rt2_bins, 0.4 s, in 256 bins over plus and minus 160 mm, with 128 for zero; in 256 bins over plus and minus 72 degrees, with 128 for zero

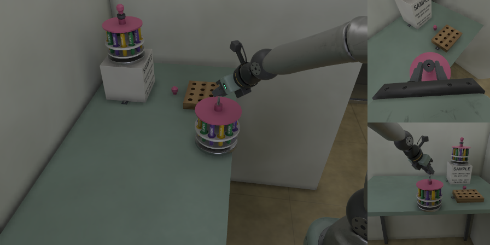R 405 -368 215, 50 -50 -71, -71 -71 0, 31. Base. Camera 378 486 767, 13 -77 -62, -99 -15 -2

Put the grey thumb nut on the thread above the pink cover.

0 128 128 126 128 128 128 202 128 128 128
